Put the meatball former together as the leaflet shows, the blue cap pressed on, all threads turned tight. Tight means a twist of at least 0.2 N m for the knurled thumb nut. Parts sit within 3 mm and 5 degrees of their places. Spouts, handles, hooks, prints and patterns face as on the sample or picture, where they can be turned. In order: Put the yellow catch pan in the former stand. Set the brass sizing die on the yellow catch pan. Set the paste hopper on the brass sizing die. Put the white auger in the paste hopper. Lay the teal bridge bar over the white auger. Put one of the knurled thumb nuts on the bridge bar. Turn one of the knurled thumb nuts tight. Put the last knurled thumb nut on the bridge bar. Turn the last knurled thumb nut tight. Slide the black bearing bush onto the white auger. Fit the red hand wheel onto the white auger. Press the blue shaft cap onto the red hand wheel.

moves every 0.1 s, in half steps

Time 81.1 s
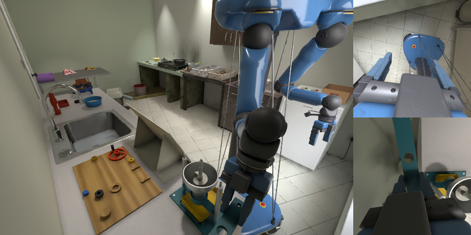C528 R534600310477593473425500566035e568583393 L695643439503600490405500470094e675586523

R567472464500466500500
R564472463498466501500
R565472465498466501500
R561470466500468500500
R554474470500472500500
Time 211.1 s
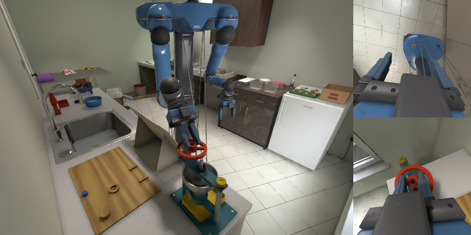C528 R514585359533564431409501458030e483584470 L587643517503600490405500470094e567586601

R548512471
R529512482
R511514490
R501516497
R498510501
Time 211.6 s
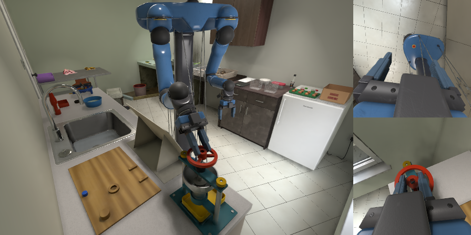C528 R520589355533564431409501458030e486582468 L587643517503599490405500470094e567586601

R498504501
hold
hold
R498510501
R498520501500502500500
R498522501
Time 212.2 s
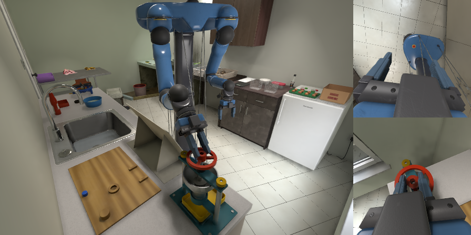C528 R520591355532564430409501459030e486583469 L587643517503600490405500470094e567586601

R500518500
R500518500
R500522500
R500524500
R500522500
